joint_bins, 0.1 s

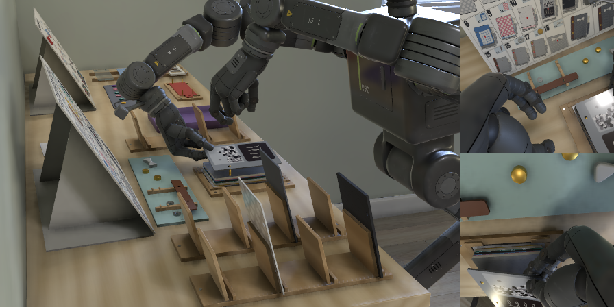R joints 108 17 -122 60 -29 91 -103, 477 -50 54, -75 63 -20, 0 -30 -95, 0, tips 14 41 124, 24 50 126, 6 53 125, -10 43 56, -22 42 51. L joints 123 49 -94 113 98 -74 75, 459 119 185, -29 -34 -89, -95 -2 31, 34, tips 15 -22 124, 24 -71 125, 6 -71 126, -10 -40 66, -21 -39 60. Torso joints 190. Base. Camera 825 1295 531, -27 -90 -33, -96 29 0

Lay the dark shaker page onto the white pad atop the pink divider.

128 128 128 128 128 128 128 0 128 128 128 128 128 128 128 128 128 128 128 128 128 128 128 128 128 128 128 128 128 128 90 128 128 128 128 128 128 128 128 128 128 128 128 128 128 128 128 128 128 128
